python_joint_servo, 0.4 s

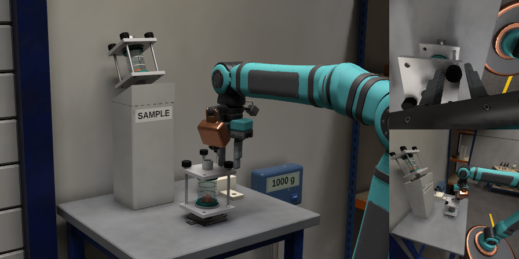R joints -18 -18 110 0 87 -111, 457 128 161, 1 0 -100, -77 -63 -1, 35. Camera -888 584 529, 95 -25 -19, -26 -97 1
arm.servo_j([-0.312, -0.307, 1.915, 0.002, 1.524, -1.945])
arm.gripper.move(0.035)

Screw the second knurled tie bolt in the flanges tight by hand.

arm.servo_j([-0.313, -0.306, 1.914, 0.000, 1.528, -2.824])
arm.gripper.move(0.000)
